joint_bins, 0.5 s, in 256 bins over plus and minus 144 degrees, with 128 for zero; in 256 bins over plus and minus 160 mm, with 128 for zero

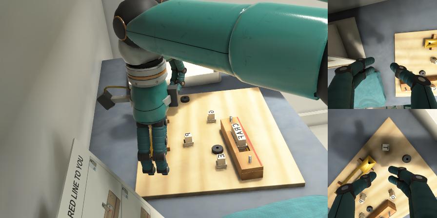R joints 124 56 -89 77 -76 86 -7, 606 -167 88, 0 -1 -100, -59 -80 1, 25, tips 0 -22 146, 12 21 147, -12 20 147. L joints 135 61 -97 81 -68 87 -46, 585 183 145, 0 3 -100, -3 -100 -3, 33, tips 0 26 146, 12 -25 147, -12 -24 146. Torso joints 364. Base. Camera 485 659 526, 15 -85 -51, -99 -10 -11

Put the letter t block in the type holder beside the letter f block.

125 127 129 118 127 129 106 49 128 128 128 128 128 128 128 128 128 128 128 128 128 128 128 128 66 128 128 128 128 128 128 128 128 128 128 128 128 128
